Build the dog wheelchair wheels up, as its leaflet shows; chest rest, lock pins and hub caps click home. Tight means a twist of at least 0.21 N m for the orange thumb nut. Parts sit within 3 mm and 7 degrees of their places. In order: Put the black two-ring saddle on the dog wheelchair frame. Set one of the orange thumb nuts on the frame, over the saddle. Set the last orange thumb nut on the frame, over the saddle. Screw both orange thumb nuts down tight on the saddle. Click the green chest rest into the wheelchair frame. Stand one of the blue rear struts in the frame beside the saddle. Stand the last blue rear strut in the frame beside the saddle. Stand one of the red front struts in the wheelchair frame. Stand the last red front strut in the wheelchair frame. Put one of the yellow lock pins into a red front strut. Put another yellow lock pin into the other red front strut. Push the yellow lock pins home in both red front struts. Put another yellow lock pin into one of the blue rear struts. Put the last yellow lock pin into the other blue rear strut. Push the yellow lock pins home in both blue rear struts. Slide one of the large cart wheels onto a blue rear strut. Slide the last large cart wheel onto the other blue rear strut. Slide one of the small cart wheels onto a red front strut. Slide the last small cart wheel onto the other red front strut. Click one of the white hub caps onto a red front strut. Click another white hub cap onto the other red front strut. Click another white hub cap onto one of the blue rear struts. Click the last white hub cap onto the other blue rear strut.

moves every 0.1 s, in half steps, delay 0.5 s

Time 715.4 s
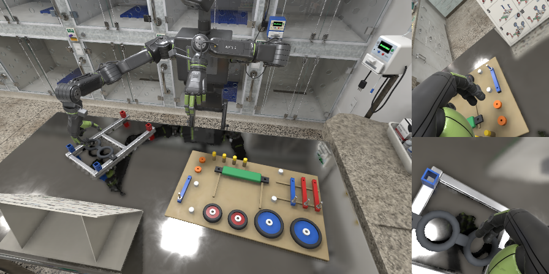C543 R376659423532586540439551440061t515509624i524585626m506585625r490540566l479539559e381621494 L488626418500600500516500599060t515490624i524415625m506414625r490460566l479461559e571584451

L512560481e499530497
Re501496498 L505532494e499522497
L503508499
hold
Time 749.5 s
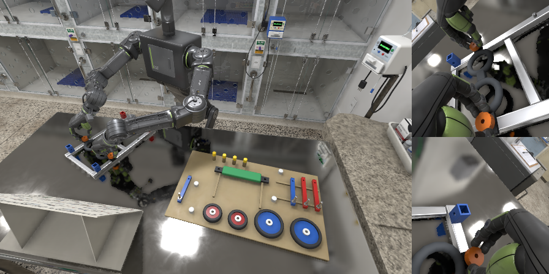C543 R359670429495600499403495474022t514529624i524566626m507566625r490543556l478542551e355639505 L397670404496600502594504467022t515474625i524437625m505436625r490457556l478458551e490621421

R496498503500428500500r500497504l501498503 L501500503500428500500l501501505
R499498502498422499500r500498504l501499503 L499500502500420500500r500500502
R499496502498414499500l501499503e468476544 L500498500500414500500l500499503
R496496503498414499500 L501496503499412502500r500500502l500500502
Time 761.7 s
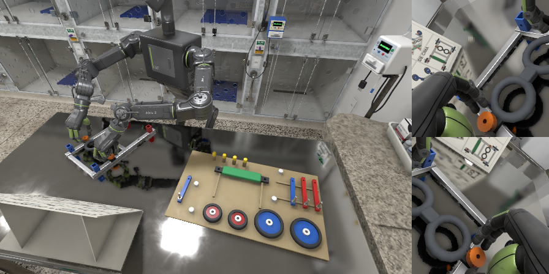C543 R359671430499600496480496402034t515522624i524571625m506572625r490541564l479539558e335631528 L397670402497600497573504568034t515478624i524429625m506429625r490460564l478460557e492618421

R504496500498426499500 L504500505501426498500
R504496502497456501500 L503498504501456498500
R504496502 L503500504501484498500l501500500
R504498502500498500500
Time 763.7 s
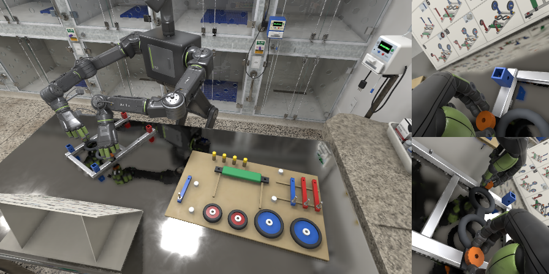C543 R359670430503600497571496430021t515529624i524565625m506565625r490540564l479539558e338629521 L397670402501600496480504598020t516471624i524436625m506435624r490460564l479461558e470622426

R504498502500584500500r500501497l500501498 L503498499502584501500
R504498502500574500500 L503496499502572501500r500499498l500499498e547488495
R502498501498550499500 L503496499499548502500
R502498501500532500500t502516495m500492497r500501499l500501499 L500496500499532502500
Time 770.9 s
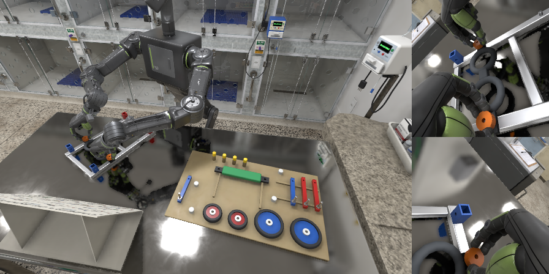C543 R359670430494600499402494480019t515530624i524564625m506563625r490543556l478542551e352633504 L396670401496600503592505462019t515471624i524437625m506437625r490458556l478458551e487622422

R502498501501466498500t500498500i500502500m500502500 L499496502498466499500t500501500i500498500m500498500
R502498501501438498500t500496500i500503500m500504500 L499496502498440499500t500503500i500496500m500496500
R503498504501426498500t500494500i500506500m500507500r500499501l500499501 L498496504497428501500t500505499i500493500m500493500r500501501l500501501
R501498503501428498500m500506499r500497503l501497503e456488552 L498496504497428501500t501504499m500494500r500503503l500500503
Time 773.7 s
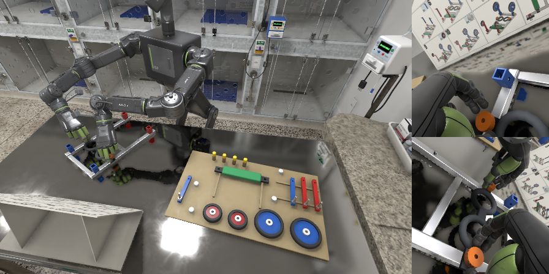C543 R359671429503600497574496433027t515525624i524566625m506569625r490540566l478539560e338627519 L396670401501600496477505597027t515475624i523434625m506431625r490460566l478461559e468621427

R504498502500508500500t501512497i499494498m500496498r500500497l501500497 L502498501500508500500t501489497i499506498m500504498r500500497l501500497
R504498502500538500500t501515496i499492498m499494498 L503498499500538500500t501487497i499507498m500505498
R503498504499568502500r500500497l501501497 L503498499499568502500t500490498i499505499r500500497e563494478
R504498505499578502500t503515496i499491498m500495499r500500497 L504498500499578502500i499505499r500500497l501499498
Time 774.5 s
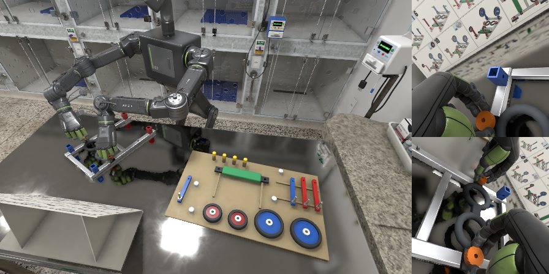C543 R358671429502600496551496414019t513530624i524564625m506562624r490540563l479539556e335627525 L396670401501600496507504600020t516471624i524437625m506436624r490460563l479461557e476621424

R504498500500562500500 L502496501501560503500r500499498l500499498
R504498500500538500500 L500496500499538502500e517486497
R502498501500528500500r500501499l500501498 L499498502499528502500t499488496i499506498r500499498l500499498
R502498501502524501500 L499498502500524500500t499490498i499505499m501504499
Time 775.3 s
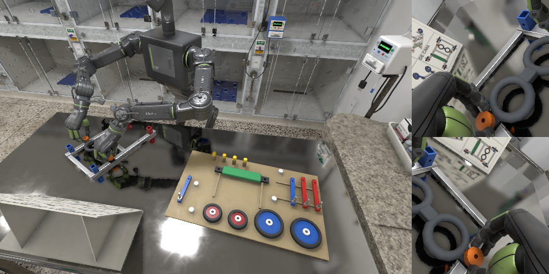C543 R359671429498600496457495410018t514529624i524563625m506561624r490542557l478541551e336629524 L397670401497600498586504550019t515471624i524438625m505436625r490459556l478459551e496617420

R504498500502540501500 L501498503501540503500
R504498500502556501500e532500451 L501498503502556501500
R504498500500566500500 L499498502500566500500
R503498499500574500500t506516495 L499498502500574500500t501488497m500505498
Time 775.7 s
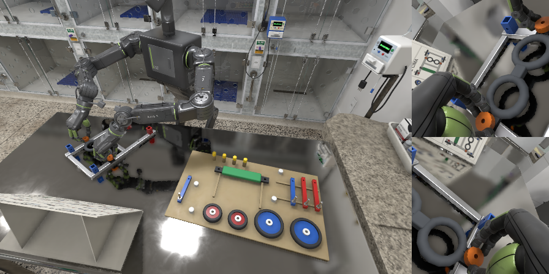C543 R359671429497600496444495418018t514529624i524563625m506561624r490542556l478542551e339630520 L397670401497600499593503536019t515472624i524438625m506436625r490457555l478458551e497617420

R504500500501580498500 L498498504499582502500e433538513
R504500502503564499500 L499498506501566503500t501486496i499505498m499506498
R504498502502530501500 L498498508502532501500t501484496i499506498
Lt501483495m500506498
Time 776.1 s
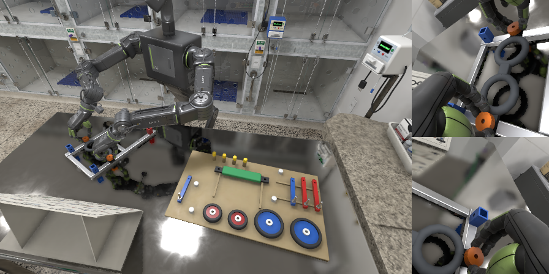C543 R359671429496600497416495445018t514529624i524563625m506561624r490543556l478542551e344631512 L397670401496600501600504498020t515472624i523438625m506436625r490457555l478458551e495619420

hold
R504498502501500498500
R504498502501498498500t502508498i499494498m500498499 L500498504t500491498i500503499m500503499
R504498502501494498500t499500500i500499500m500499500 L501498503500498500500t500501500i499500500m499500500
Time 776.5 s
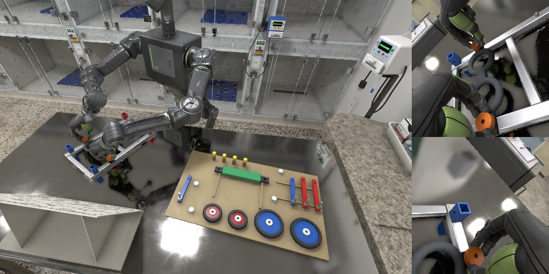C543 R359671429495600499401495486018t515529624i524564625m506561624r490543556l478542551e354632502 L397670401496600503590505456019t515472624i523439625m506437625r490457555l478458551e484624422

R502498501501476498500t500498500i500502500m500502500 L502500501501478498500t500502500i500498500m499498500
R502500501501446498500t500496500i500504500m500504500e462492535 L502500496499446497500t500504500i500496500m500496500
R502500501501424498500t500494500i500506500m500507500r500499502l500499501 L501498494496424498500t500505500i500491500m500493500r500501502l500501501
R502498501500420500500i500505500m500508501r500497503l501498505 L501496498498420499500t500504500i500490500m501494500r501504503l501502505
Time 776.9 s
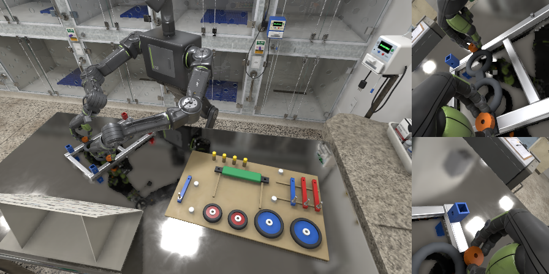C543 R359671429495600499401495486019t515530624i524564625m506562624r490543556l478542551e354632502 L397670401496600503590505456019t515472624i523439625m506437625r490457555l478458551e484624422

R499498502500424500500m500505501r500498506l500499504 L501498503500424500500t500501500r500501505l500501504e526496498
R496498503498426499500i500501500l501498504 L499498502500426500500i500498500r500501504l501502504
R496496503499424497500i500499500r500500503l500499504 L499498502500422500500i500501500r500500506l501501504
R498496504499422497500r500500502l500500504e470484545 L501498503498420499500l501500504
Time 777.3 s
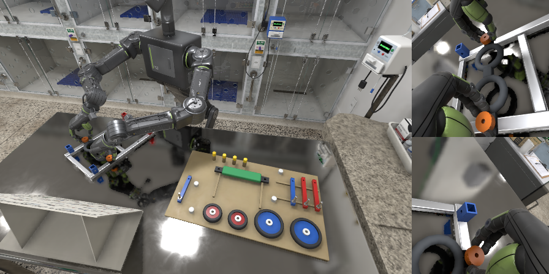C543 R359671429497600498412496452028t515525624i524569626m506566624r490542557l478541551e346631510 L397670400497600501599503489029t515477624i523434625m506432625r490457556l478459551e492623421

R499496502498420499500r500500502e473474540 L501496503498418499500
R497498501498420499500r500500502 L501496503498418499500r500500502
R497498501498422499500r500500502l501500501 L501498503498422499500
R497498501498424499500 L502500501498424499500
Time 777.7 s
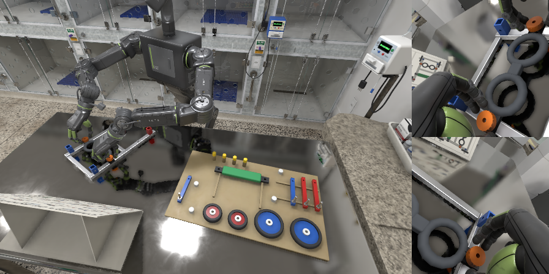C543 R359671429498600497453497412034t514522624i524572626m506571625r490540562l479539557e338630521 L397671400497600499589503545034t515478624i523428625m506429625r490460562l479461557e496622421

R498498499498426499500 L502500501499422497500
R501498498500424500500 L501498503501422498500
R503498499500424500500 L503498504501424498500
R504498502498448499500 L505500503501450498500
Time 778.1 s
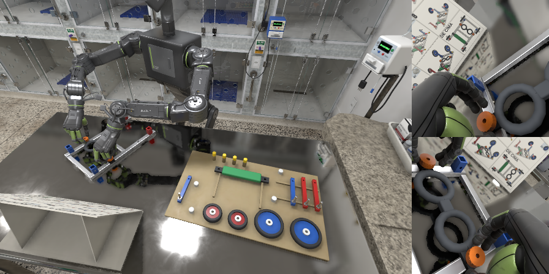C543 R359671429501600496512496401034t514522624i524571626m506571625r490540565l478539559e334625527 L396670400498600497548504588034t515478624i523429625m506429625r490460566l479461559e487623422

L504500505501480498500
Rm501500500
Lt501500500
hold
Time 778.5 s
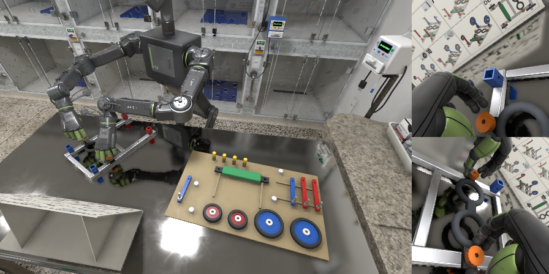C543 R359671428504600497567496426034t514522624i524571626m506571625r490540566l479539560e337627521 L396670400500600496487504599034t514478624i523429625m506429625r490460566l479461559e472625426

hold
R504498500t501504500i500494500m500495500 L501498498498502499500t501495500i500508500m500504500
R505496498499502502500 Li500509500
R504496497i500494499m500495500 L502498501499502502500i500504500m500504500
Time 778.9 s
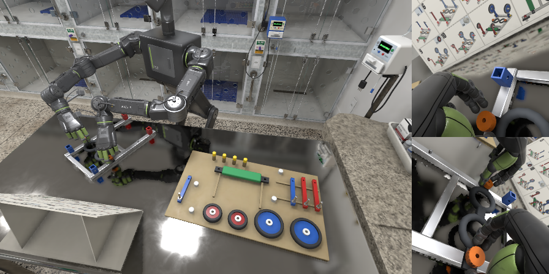C543 R359671428504600497570495429034t514522624i524571626m507571625r490540566l479539560e338627520 L397670400501600496483504598034t515478624i523429625m506429625r490460566l479461559e470625427

R503498499499504502500t500503500i500496499m500495500 L502498501499502502500t500501500i500503500m500504500
Ri500497500 L503498499500502500500m500504500
R501498503500508500500t500502500i499500500m499500500 L503498499500508500500t501497500i500499500m499500500e505492496
R501498503500536500500t501508498i499497499m499498498r500501498l500500498 L502498501500536500500t501491498i500501499m500501499r500500498l500500499e534490486
R501498503502564501500t501515496i499494498m500494497r500500497 L502498501500566500500t501490498i500502499m500502499r500500497l500500497
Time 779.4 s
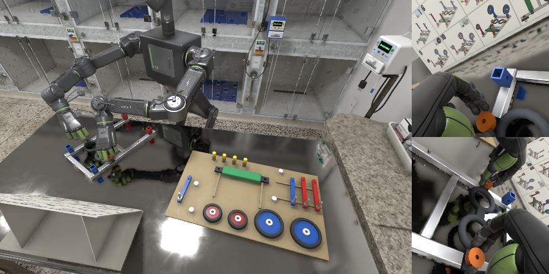C543 R359671428503600497569496428025t515525624i524565625m507566625r490540566l479539560e338627520 L396670400501600495484505599025t515474624i523436625m506433625r490460566l479461559e470625427

R503498504500576500500t501513497i499493498l501500497 L504496500500576500500t501490498i500504499m500503499r500500497
R504498502498578499500t502512497i499492498r500500497 L505496498502578501500t500490498i499505499m500504499r500500497l501500497
R504498502500578500500m499492497r500500497l501500498 L504496497502578501500t499488497i499506498r500500497e569494488
R504498502500582500500r500500497l500500498 L503498499499582502500t499487496i499507498m500505498r500500497l501499498
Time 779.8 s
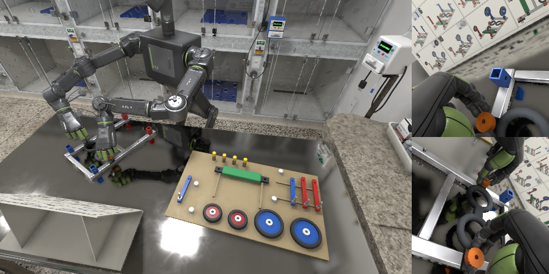C543 R359671428503600497559496419022t515527624i524564625m506564625r490540565l479539559e337627522 L396670400501600495497505600023t515474624i523436625m506435625r490460566l479461559e473624425

R504498502500584500500r500500497l500500498 L503496499499584502500t499485496i499508498r500500497l500500498
R504498502500580500500 L503496499501580503500m500505498l500500498e537478494
R504498502500576500500r499501498l500501498 L501496498501576503500r500499497l500500498
R504498502500576500500 L501496498501574503500l500499498
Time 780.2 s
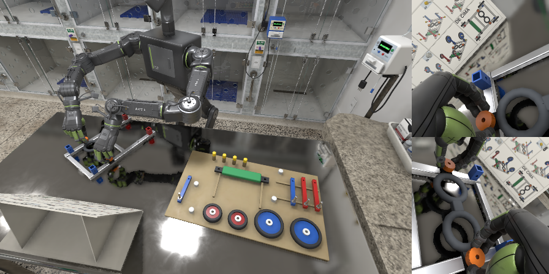C543 R359671428500600496505496400020t515529624i524563625m506564625r491540561l479539556e334625527 L396670400499600497553503585021t516472624i524436625m506436624r490460561l479460555e488623422

R504498502503574499500 L500496500501574503500
R504498502503572499500m500494498r500501499l500501498 L499496502499574502500
R504498502502576501500 L501496503500576500500r499499499l500499499
R504498502502580501500 L501496503502580501500
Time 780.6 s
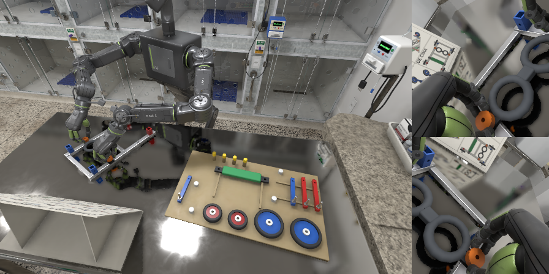C543 R359671428497600496442495419020t515528624i524563625m506564625r490540558l479540553e338627520 L396670400497600499594504534020t516472624i524437625m506436624r490459558l479460552e496620421

R504498502501568498500r500501499e552500446 L500496504501568503500t500487496r500498499
R503498504501536498500 L499496506499536502500t500485496
Lr500499500
hold
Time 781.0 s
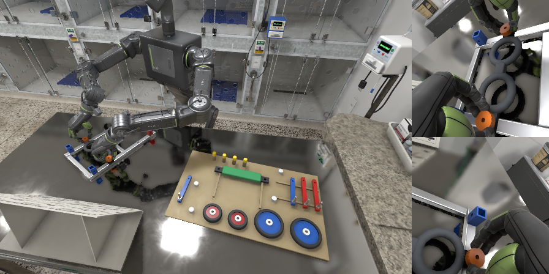C543 R360671428495600498407495463020t515528624i524563625m506564625r490541557l478541551e347630508 L397671399497600501597503478020t515471624i524437625m506436624r490459556l478459551e492623421

hold
R504498502
R504498502500498500500t502507499i499496499m500496499 L498496504500498500500t500491498i499504499m500503499
R502498501500494500500t500501500i500499500m500499500 L498496504500496500500t500499500i500501500m500501500
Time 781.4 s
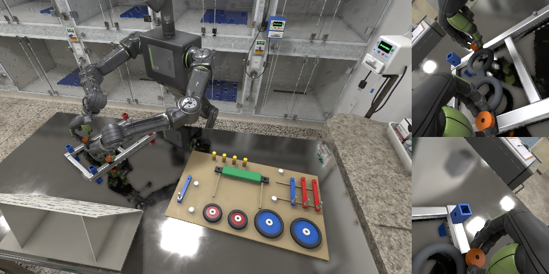C543 R360671428495600499401495486020t514529624i524562625m506564625r490542556l478541551e353630502 L396671399496600502589505456020t515472624i524437625m506436624r490457556l478458551e484623422

R502498501500478500500t500498500i500502500m500502500 L499496502500482500500t500502500i500498500m500498500
R503498504500450500500t500496500i500504500m500504500 L497496501498452499500t500503500i500496500m500496500
R501500507500430500500t501495500i500507500m500506500r500499502l500499501 L498496499498428499500t500504499i500493500m500494500r500501502l500501501e554486491
R500500509500424500500m500505500r500499504l500499503 L499494502497422501500i500494500r500502504l500501504
R499498506500426500500l500499503 L501496503499426502500m500497500r500501503l501502506
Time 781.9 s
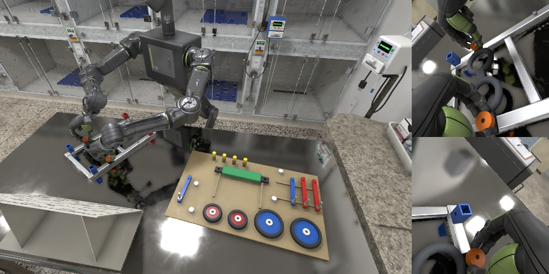C543 R360671428495600499401495485021t514528624i524563625m506564625r490542556l478541551e353630502 L396670400496600502590504456021t515473624i523437625m506436624r490457556l478458551e484623422

R496498503501428498500r500499506l501499505 L501498503500428500500t501500500r500501506
R497496501501428498500e464486549 L500498500500426500500m500499501l500500503e497498501
R497496501498424499500i500501500r500500504l500500503 L499498502500422500500r500501505l500500502
R497496501498420499500r500500502l500500502e472478542 L501498503500418500500r500500502l500500502
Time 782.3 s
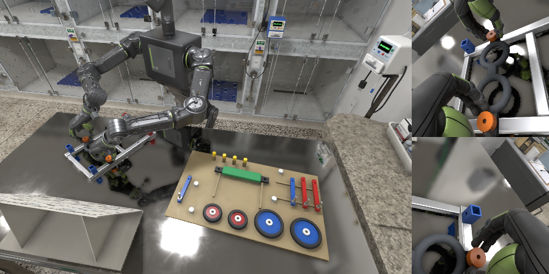C543 R360671429496600498415495447031t514524624i524569625m506570625r490541557l478541552e344629512 L396670399496600500600504495031t514477624i524432625m507431625r490458557l478459551e494620421

R497496501498420499500r500500502 L501496503499418502500r500500502
R499496502498422499500l500500501 L501498503500420500500
R500498500499424497500l500500501 L502500501500422500500
R498498499499426497500 L502500501499422497500e430500514
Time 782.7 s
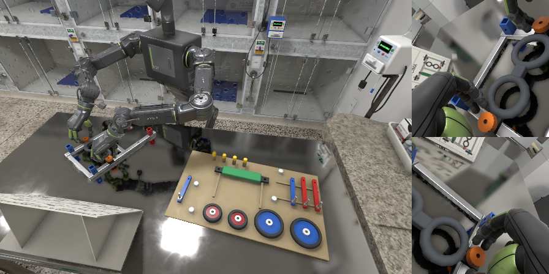C543 R360671429498600497456496410034t515522624i524571625m506572625r490540564l479539557e336627523 L396670399497600498588504548034t515478624i524429625m507429625r490459564l478460557e495619421

R498498499500424500500 L504500502499422497500l501501501
R500498500500424500500 L504496502501422498500
R504498502498442499500 L504498505501440498500
R504496502498472499500 L504500505501472498500
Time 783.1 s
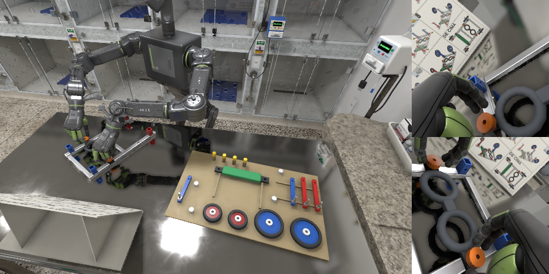C543 R360671429500600496515496401034t515522624i524572625m506572625r490540566l478539559e334624527 L396670399497600496545505589034t515478624i524429625m507429626r490460566l478460559e484621422

hold
R504496502499498502500
hold
R502498501
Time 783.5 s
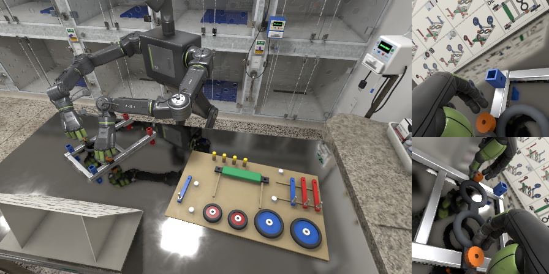C543 R359671428503600497565496424034t515522624i524572625m506571625r490540566l478539559e337626521 L396670399500600495490505599033t515478624i524429625m507429626r490460566l479461560e470622426

R502498501500502500500t500504500i500495500m500495500 Lt500491501i500504501m500506500
R503498499 L502500501
R500500500502502501500t500504500i500495500m500495500 L503500499500502500500t500496500i500505500m500506500
R502500501501504503500t500503500i500495500m500495500 Lt500498499i500502499m500501499
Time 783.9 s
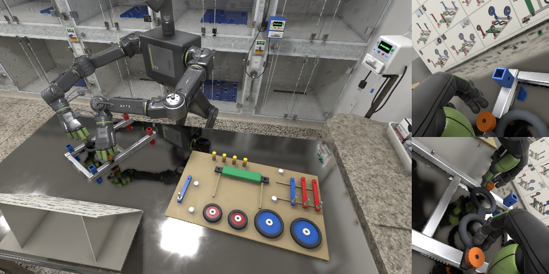C543 R360671429503600497570495429034t515522624i524572625m506572625r490540566l478539559e338626520 L396670399501600495483505598033t515478624i524429625m507429626r490460566l479461560e469622426

R503498499t500503500 L504502500500502500500t501492497i500504498m500503498r500500499l500499499
R502498501500502500500t500501500 L504500500500504500500t501485495i499506498m499505497r500500497l500500497
R501500503500520500500t501505499i499497499m500498499r500500499 L503500499500520500500t501483495i499507498m499507497
R501500503500550500500t501512497i498494498m500496498r500500497l501500498 L503498499500548500500r500500497l501500497
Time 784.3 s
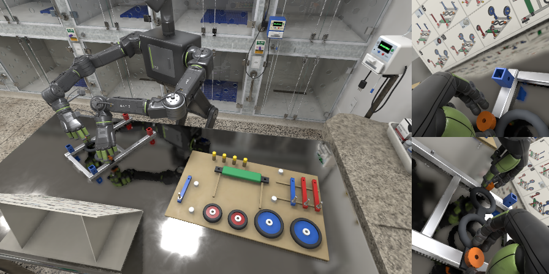C543 R359671428503600497570495428027t515526624i524567625m506567625r490540566l478539559e338626520 L396670399501600496483505598024t515472625i524433626m507434626r490460566l479461560e469622426

R503500504500570500500t502516496i498492498m500493497 L503498499500570500500r500500497e565490479
R503498504500576500500i499492498r500500497l501500497 L503498499500576500500m500506499r500500497l501499498
R504498502500574500500t504515496i499490498m500492497r500500497 L503498499499576502500r500500497l500500498
R504500502500576500500i498490497r500500497l500500498 L503498499499578502500
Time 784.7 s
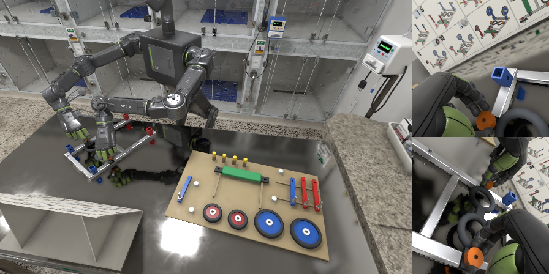C543 R359671428503600497567496426022t515527624i524565626m506563625r490540566l478539559e337625521 L396670399501600496487504599020t515471624i524435625m506435624r490460564l479461558e471622426

R504500502500582500500r500500497l500500498 L503498499502582501500t500485496i499507498r500499497l500500498e556492492
R504500502500582500500i498491497r500500497l500500498 L503498499502582501500
R504498500500578500500 L501498498501578503500e531482496
R504498500500574500500r500501498l500501498 L500498500501574503500t499485496r499499498l500499499
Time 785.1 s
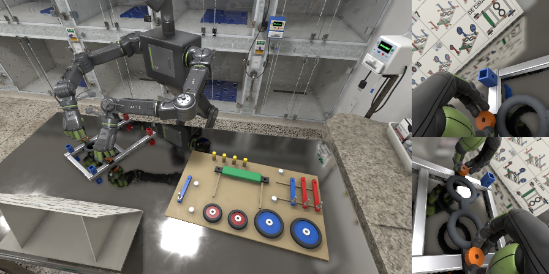C543 R359671429500600496515496401019t513530624i524564625m506563625r490540562l479539556e333623527 L396670399499600496543504590019t516470624i524435625m506436625r490460560l479460555e485621422

R504500500502572501500 L500498500499572502500
R504500502502572501500 L499498502499572502500
R505500503502574501500t504516495r499501499l500501498 L499498502502572501500r500498499l500499499
R506500501503578499500 L499498502502576501500
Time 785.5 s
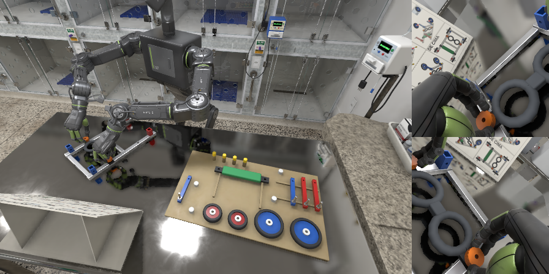C543 R359671429498600496463495407019t514529624i524564625m506562625r491540559l479540554e336625522 L396670399497600498583503556019t516470624i524435625m505436625r491459558l479460553e495618420

R504500500501580498500 L498498504499582502500
R505500503500560500500t505516495r500501499 L499498506501562503500
R505500503502528501500e523494476 L499496506502528501500
L499496506500508500500
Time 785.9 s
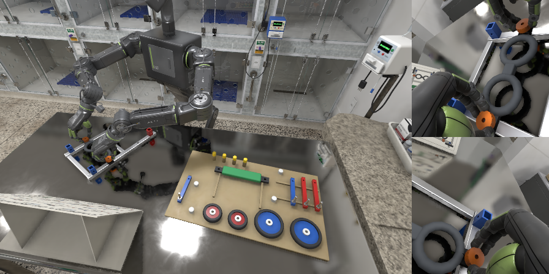C543 R359671429496600497416495446019t514529624i524564625m506562625r490541557l479541552e344628511 L396670399497600500600503498019t515470624i524436625m505436625r490458556l478459551e493620421

hold
Rt505514496r500501500 Lm501505498
R504500502501498498500t502507499i499496499m500497499 L500498504t500493498i500503499m500502499
R504500502501496498500t499500500i500501500m500501500r500499500 L501498503500496500500t500501500i500499500m499500500
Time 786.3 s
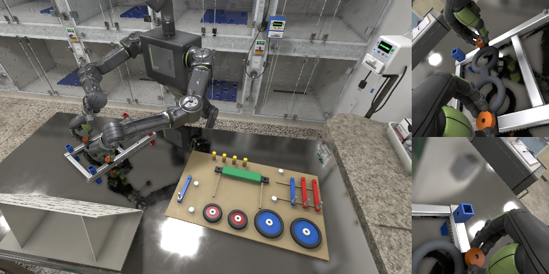C543 R360671428495600499401495485019t514530624i524564625m506562625r490542556l478541551e353629502 L396670399496600502590505458019t515471624i524436624m505436625r490457556l478459551e483622422

R504500502501474498500t500498500i500502500m500502500r500499500 L500498500499474497500t500502500i500497500m500498500
R503500504502444496500t500496500i500504500m500504500 L498498499499444497500t500504500i500495500m500496500e547488492
R503500504502426496500t501493500i500506500m500507500r500499502l500499501 L496498498498426499500t501505500i500494500m500494500r500502502l500501501
R501498503501424498500t501495500i500505500m500508500r500499504l500499503 L497498501498424499500t501505500i500496501m500495500r500501504l500501503
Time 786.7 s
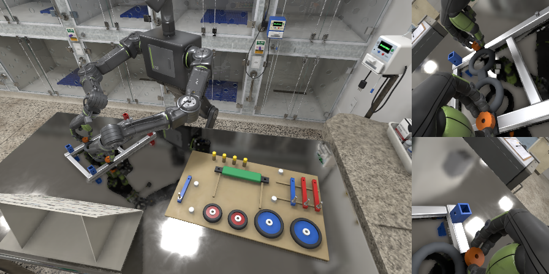C543 R360671428494600499401494486019t514530624i524564625m506562625r490543556l478541551e353628501 L396670399496600502590505456019t514471624i524436624m506436625r490457556l478459551e483622422

R498496504498428499500l501498506 L501496503500428500500t501502500m501497500r500503504l501503504
R498496504498430499500i499500500m500501500r500499506 L501496503499430502500r500501506l501501505e514490498
R498498504498430499500i500499500l500500503 L501498503500428500500r500500504
R499498502498426499500r500500504l500500503e470484545 L501500503500424500500r500500504l500500502
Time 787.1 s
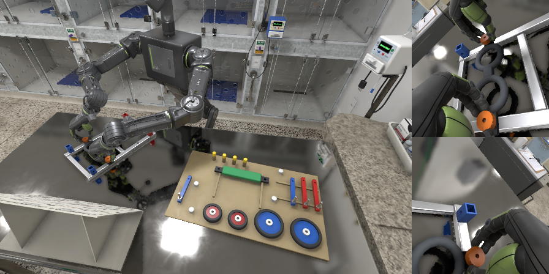C543 R360671428497600498412496452029t514525624i524569626m506568625r490542557l478541551e346628509 L396670398496600500600504491029t514476624i524431624m505432625r490457556l478459551e491620421

R497496501498422499500r500500502l500500502e474476538 L499498502498422499500l500500502
R497496501498422499500r500500502 L501498503498422499500r500500502
R500498500499424497500l500500501 L501496503500424500500l500500502
R500500500501426498500 L502498501500424500500r500500501
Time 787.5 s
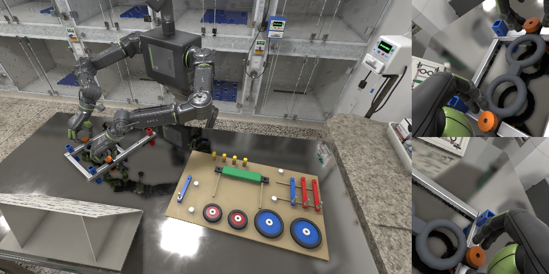C543 R360671429498600497450496413035t514522624i524572626m506572625r490540563l479539557e338627521 L396670398497600498590504543034t515478624i524429625m506429625r490459563l479461557e495617420

R499500502500428500500 L503500499498424499500
R502500501498426499500 L502500501499426497500
R502498501498426499500 L503498504501426498500e424502522
R502498501498436499500 L503498504501436498500
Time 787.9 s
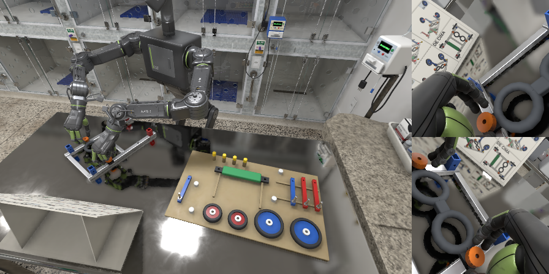C543 R360671428501600496507496400035t515522624i524571626m506572625r490540566l478539559e333623527 L396670398498600496552504586034t515478624i524429625m506429625r490459565l478461559e487618421

R504496502498464499500 L503498504500466500500
L503500504500490500500
hold
L504500502
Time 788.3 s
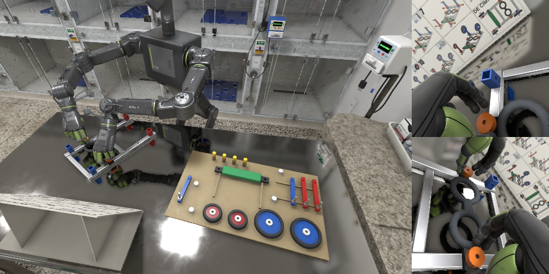C543 R359671428503600497552496415034t515522624i524571626m506572625r490540566l478539559e336624523 L396670398500600495505505600034t515478624i524429625m506429625r490460566l478461560e473619424

R503498499501500503500t500508500i500494499m500496500 L504500502501500498500t501496500i500505500m500505500
R503498499500502504500t500509500i500494499 L504502502501502498500
R503498499498504504500t500504500i500495500m500495500 Lt500496500i500505500m500505500
Rt501498500i500497500m500496500 L504502500500502500500t500496500i500505500m500505500
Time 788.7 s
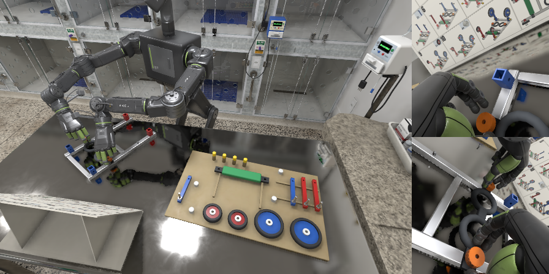C543 R359671428505600497570495429034t515522624i524571626m506572625r490540566l478539559e338625520 L396670398500600495482505598033t514477624i524429625m506429625r490460566l478461560e469620426

R503498499499502502500i500497500m500495500 L504500500500502500500t501496500
Rt501505499i499499499m500499499 L504500500500502500500t501499500i500501500m500501500
R502498501500514500500t501511498i499497499m500498499r500500497l501500498 L504500502500514500500t501493498i499503498m500503498r500500499l501500499
R501498503502544501500t500509498i499498499m500500499 L502500501500544500500t501486496i499507498m500505497r500500497l501500497
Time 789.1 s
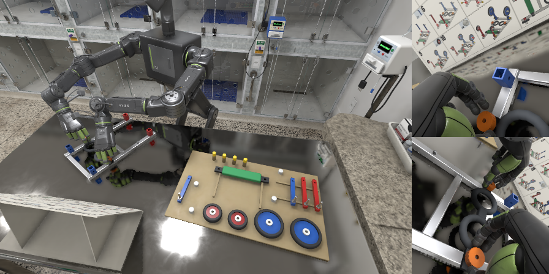C543 R359671428503600497569496428025t514527624i524566625m506568625r490540566l478539559e337625520 L396670398501600496483504599026t515474624i524434625m506433625r490460566l478461560e469620426

R503498504500568500500m500499500r500500497l501500497e479480532 L503498499502568501500t501484495i499508497m500507497e563490478
R505498503498576499500t502508498i499496499m500498499r500500497e484486528 L504496500502574501500t500487496i499507498m500506498r500500497l501500497
R504498500498576499500t503509498i499495499m500496498r500500497l501500498 L503498499499574502500t500485496m500507498r500500497
R504498500500576500500t503511498i499493499m500494498r500500497l500500498 L501498498501576503500t500486496i498507498r500500497l501499498
